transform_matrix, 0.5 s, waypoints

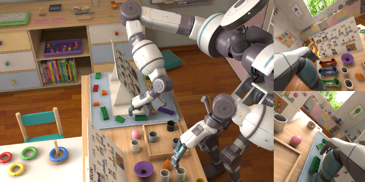R 575 -211 50, -9 -18 -98, 86 -51 2, 54, tips 21 7 153, 22 110 155, 9 55 93. L 661 299 273, 0 0 -100, -100 0 0, 119, tips 22 14 152, 30 -130 154, 6 -130 154. Camera 1243 889 1255, -39 -67 -63, -85 52 -2
right matrix: 0.504 0.860 -0.087 0.575 0.841 -0.511 -0.178 -0.211 -0.198 0.016 -0.980 0.050; gripper: 0.054; thumb: 0.021 0.007 0.153; index: 0.022 0.110 0.155; middle: 0.009 0.055 0.093
left matrix: -0.002 -1.000 0.004 0.661 -1.000 0.002 0.000 0.299 0.000 -0.004 -1.000 0.273; gripper: 0.119; thumb: 0.022 0.014 0.152; index: 0.030 -0.130 0.154; middle: 0.006 -0.130 0.154

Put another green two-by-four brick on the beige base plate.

right matrix: 0.497 0.863 -0.090 0.575 0.845 -0.505 -0.177 -0.212 -0.198 0.012 -0.980 0.035; gripper: 0.045; thumb: 0.021 0.015 0.153; index: 0.022 0.104 0.155
